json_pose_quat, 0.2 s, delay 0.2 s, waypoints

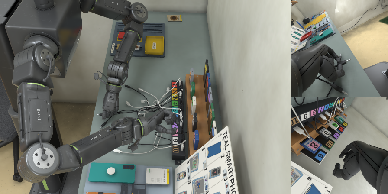R 527 -211 192, 98 -12 -14, 12 99 -1, 9, tips 14 25 90, 14 55 92, 6 37 62, -8 33 55, -18 33 50. L 220 -45 23, -27 -4 -96, -12 99 -1, 0, tips 14 -31 90, 15 -48 92, 6 -38 53, -8 -35 47, -18 -35 42. Base. Camera 492 -991 1109, -7 70 -71, 99 11 0
{"right": {"position": [0.527, -0.211, 0.192], "rotation": [0.654, 0.042, 0.754, -0.041], "gripper": 0.009, "thumb": [0.014, 0.025, 0.090], "index": [0.014, 0.055, 0.092], "middle": [0.006, 0.037, 0.062], "ring": [-0.008, 0.033, 0.055], "little": [-0.018, 0.033, 0.050]}, "left": {"position": [0.220, -0.045, 0.023], "rotation": [0.139, 0.060, -0.988, 0.012], "gripper": 0.000, "thumb": [0.014, -0.031, 0.090], "index": [0.015, -0.048, 0.092], "middle": [0.006, -0.038, 0.053], "ring": [-0.008, -0.035, 0.047], "little": [-0.018, -0.035, 0.042]}, "base": [0.000, 0.000, 0.000]}

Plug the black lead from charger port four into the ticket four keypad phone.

{"right": {"gripper": 0.010, "thumb": [0.014, 0.026, 0.090], "index": [0.014, 0.056, 0.092], "middle": [0.006, 0.036, 0.061], "ring": [-0.009, 0.033, 0.054], "little": [-0.017, 0.033, 0.049]}, "left": {"position": [0.217, -0.044, 0.023], "rotation": [0.142, 0.056, -0.988, 0.010], "gripper": 0.001, "thumb": [0.016, -0.041, 0.085], "index": [0.017, -0.038, 0.086], "ring": [-0.008, -0.033, 0.049]}, "base": [0.000, 0.001, 0.000]}
